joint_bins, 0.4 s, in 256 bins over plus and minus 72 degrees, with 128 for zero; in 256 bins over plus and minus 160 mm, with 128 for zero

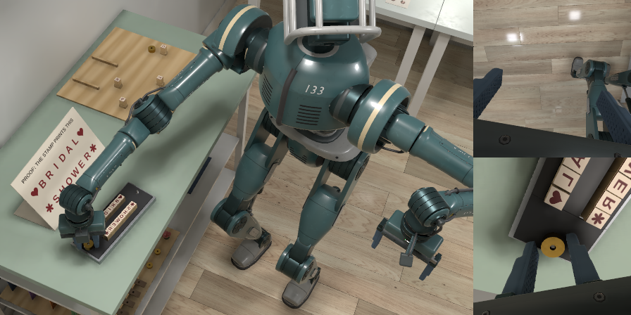R joints 66 12 -44 29 -136 86 142, 634 -250 41, 1 0 -100, -73 69 -1, 34. L joints -42 84 68 120 100 -115 27, 296 433 302, 0 0 -100, 0 -100 0, 110. Torso joints 380. Base. Camera 1044 499 1456, -50 -35 -79, -63 78 5

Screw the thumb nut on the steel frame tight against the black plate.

128 129 125 130 130 128 45 79 128 128 128 128 128 128 128 255 128 128 128 128
